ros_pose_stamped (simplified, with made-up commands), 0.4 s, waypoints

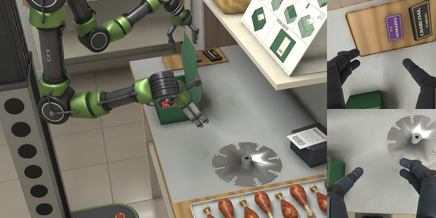R 471 -220 142, 56 9 -83, 5 -100 -7, 70, tips 0 -44 145, 12 42 147, -12 43 146. L 556 387 130, 5 10 -99, 96 -29 2, 83, tips 0 51 145, 12 -49 147, -12 -49 146. Base. Camera 183 -1478 996, 11 84 -54, 98 -18 -7
right_pose: {position: {x: 0.4708, y: -0.2195, z: 0.1418}, orientation: {x: -0.956, y: -0.013, z: -0.291, w: 0.041}}
right_gripper: {position: 0.0698}
right_thumb: {thumb_x: 0.0000, thumb_y: -0.0444, thumb_z: 0.1450}
right_index: {index_x: 0.0115, index_y: 0.0423, index_z: 0.1467}
right_middle: {middle_x: -0.0115, middle_y: 0.0428, middle_z: 0.1463}
left_pose: {position: {x: 0.5561, y: 0.3870, z: 0.1299}, orientation: {x: -0.800, y: -0.597, z: -0.052, w: 0.025}}
left_gripper: {position: 0.0828}
left_thumb: {thumb_x: 0.0000, thumb_y: 0.0505, thumb_z: 0.1452}
left_index: {index_x: 0.0115, index_y: -0.0493, index_z: 0.1466}
left_middle: {middle_x: -0.0115, middle_y: -0.0494, middle_z: 0.1463}
base: {forward: 0.0000, left: 0.0000, turn_left: 0.000}

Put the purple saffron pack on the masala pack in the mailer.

right_pose: {position: {x: 0.4710, y: -0.2192, z: 0.1417}, orientation: {x: -0.956, y: -0.013, z: -0.291, w: 0.041}}
right_gripper: {position: 0.0703}
right_thumb: {thumb_x: 0.0000, thumb_y: -0.0443, thumb_z: 0.1451}
right_index: {index_x: 0.0115, index_y: 0.0423, index_z: 0.1465}
right_middle: {middle_x: -0.0115, middle_y: 0.0431, middle_z: 0.1463}
left_pose: {position: {x: 0.6166, y: 0.4415, z: 0.0884}, orientation: {x: -0.715, y: -0.698, z: -0.030, w: 0.032}}
left_gripper: {position: 0.0833}
left_thumb: {thumb_x: 0.0000, thumb_y: 0.0502, thumb_z: 0.1452}
left_index: {index_x: 0.0115, index_y: -0.0497, index_z: 0.1466}
left_middle: {middle_x: -0.0115, middle_y: -0.0497, middle_z: 0.1463}
base: {forward: 0.0002, left: -0.0001, turn_left: 0.000}
